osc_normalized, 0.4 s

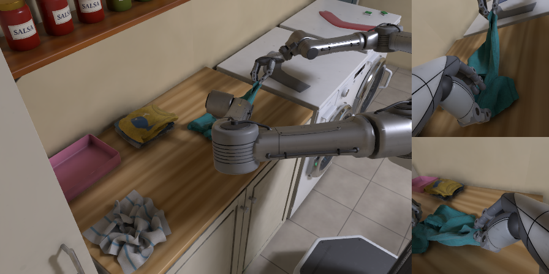R 688 -102 118, -16 65 -74, 97 24 0, 0, tips 19 51 131, 27 61 136, 6 57 134, -11 54 132. L 642 168 73, -6 -9 -99, -66 75 -3, 38, tips 14 -23 134, 25 -78 135, 7 -78 136, -12 -79 131. Base. Camera 54 969 915, 49 -56 -67, -76 -65 0

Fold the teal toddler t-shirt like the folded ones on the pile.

[0.000, 0.000, 0.000, 0.000, 0.000, 0.000, 1.00, 0.000, 0.000, 0.000, 0.000, 0.000, 0.000, 0.000, 0.000, 0.000, 0.000, 0.000, 0.000, 0.002, -0.020, -0.019, -0.002, -0.018, -0.001, 0.28, 0.000, 0.000, 0.000, 0.000, 0.000, 0.000, 0.000, 0.007, 0.000, 0.000, 0.000, 0.000, 0.000, 0.000, 0.000]
